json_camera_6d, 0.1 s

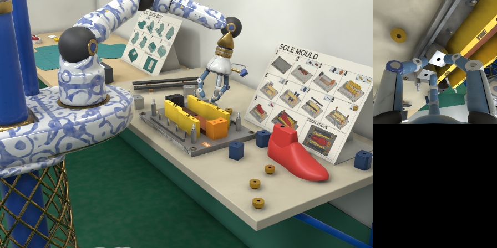R 90 -97 1690, -25 94 23, -78 -5 -63, 42, tips 0 -24 144, 27 13 146, -30 13 146. Base. Camera 1487, -1 -92 -40
{"arm": {"position": [0.090, -0.097, 1.690], "rotation": [0.577, 0.342, -0.742, -0.776, -0.054, -0.629], "gripper": 0.042, "thumb": [0.000, -0.024, 0.144], "index": [0.027, 0.013, 0.146], "middle": [-0.030, 0.013, 0.146]}, "base": [0.000, 0.000, 0.000]}

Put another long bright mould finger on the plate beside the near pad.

{"arm": {"position": [0.084, -0.113, 1.699], "rotation": [0.744, 0.349, -0.570, -0.616, 0.029, -0.787], "gripper": 0.045, "thumb": [0.000, -0.030, 0.147], "index": [0.027, 0.015, 0.147], "middle": [-0.028, 0.015, 0.147]}, "base": [0.000, 0.000, 0.000]}
